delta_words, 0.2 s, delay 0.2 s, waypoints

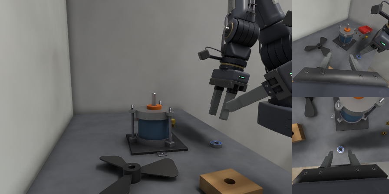R 202 138 584, -25 97 -5, -19 0 98, 48. L 187 78 420, -64 53 55, 65 0 76, 56. Base. Camera 235, 0 15 99, 100 1 0

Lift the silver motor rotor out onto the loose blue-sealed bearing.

R left 32 up 81 away 6 tipaway 1 tipright 3 L right 0 close 1
